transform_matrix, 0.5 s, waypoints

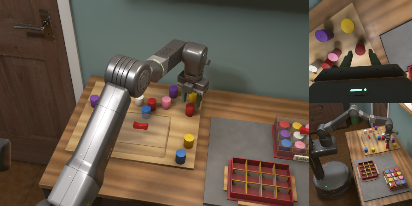R 722 -277 79, 0 0 -100, -38 -92 0, 50. Base. Camera -354 -319 1066, 72 12 -68, 18 -98 1
matrix: 0.925 -0.380 -0.003 0.722 -0.380 -0.925 -0.002 -0.277 -0.002 0.004 -1.000 0.079; gripper: 0.050
base: 0.000 0.000 0.000

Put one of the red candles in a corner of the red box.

matrix: 0.925 -0.380 -0.003 0.722 -0.380 -0.925 -0.003 -0.277 -0.002 0.004 -1.000 0.056
